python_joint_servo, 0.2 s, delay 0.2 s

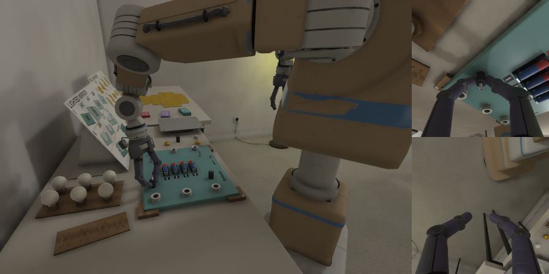R joints 130 71 -133 142 -77 3 84, 237 -386 171, 0 0 -100, 31 95 0, 29, tips 0 -23 146, 0 23 147. L joints 88 15 -123 59 -66 24 -123, 420 242 40, -21 -4 -98, 16 -99 0, 11, tips 0 15 146, 0 -13 146. Torso joints 548. Base. Camera -22 611 425, 51 -77 -39, -83 -56 1
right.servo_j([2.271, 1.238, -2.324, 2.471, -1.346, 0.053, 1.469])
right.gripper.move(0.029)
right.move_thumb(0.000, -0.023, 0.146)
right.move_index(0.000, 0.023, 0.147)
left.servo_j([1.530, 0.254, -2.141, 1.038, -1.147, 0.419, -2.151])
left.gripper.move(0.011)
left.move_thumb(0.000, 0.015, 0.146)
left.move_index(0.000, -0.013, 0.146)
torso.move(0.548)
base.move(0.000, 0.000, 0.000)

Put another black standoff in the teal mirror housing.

right.servo_j([2.272, 1.239, -2.324, 2.472, -1.347, 0.053, 1.469])
right.move_thumb(0.000, -0.024, 0.146)
right.move_index(0.000, 0.023, 0.146)
left.servo_j([1.560, 0.272, -2.126, 1.082, -1.168, 0.413, -2.136])
left.gripper.move(0.019)
left.move_thumb(0.000, 0.020, 0.146)
left.move_index(0.000, -0.017, 0.146)
